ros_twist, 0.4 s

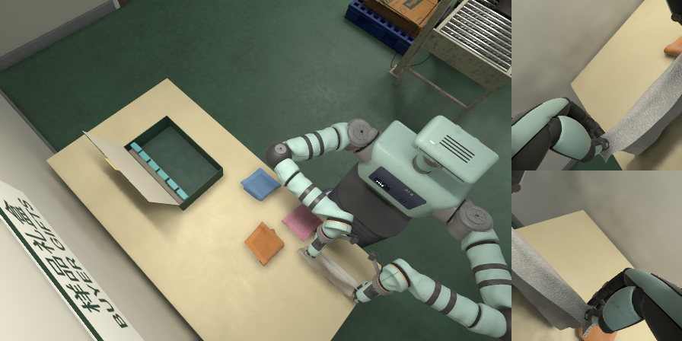R 447 -71 213, -21 -1 -98, 98 0 -21, 0, tips 12 34 103, 16 47 105, 3 46 103. L 446 124 211, -21 0 -98, -98 0 21, 0, tips 12 -35 103, 15 -48 104, 4 -47 104. Base. Camera 766 -162 1257, -34 -23 -91, -69 72 7

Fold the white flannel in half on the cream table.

right_twist: {linear: {x: 0.052, y: 0.000, z: -0.032}, angular: {x: 0.00, y: 0.00, z: 0.00}}
right_gripper: {position: 0.000}
right_thumb: {thumb_x: 0.000, thumb_y: 0.000, thumb_z: 0.000}
right_index: {index_x: 0.000, index_y: 0.000, index_z: 0.000}
right_middle: {middle_x: 0.000, middle_y: 0.000, middle_z: 0.000}
left_twist: {linear: {x: 0.052, y: -0.001, z: -0.032}, angular: {x: 0.00, y: 0.00, z: 0.00}}
left_gripper: {position: 0.000}
left_thumb: {thumb_x: 0.000, thumb_y: 0.000, thumb_z: 0.000}
left_index: {index_x: 0.000, index_y: 0.000, index_z: 0.000}
left_middle: {middle_x: 0.000, middle_y: 0.000, middle_z: 0.000}
cmd_vel: {linear: {x: 0.000, y: 0.000}, angular: {z: 0.000}}
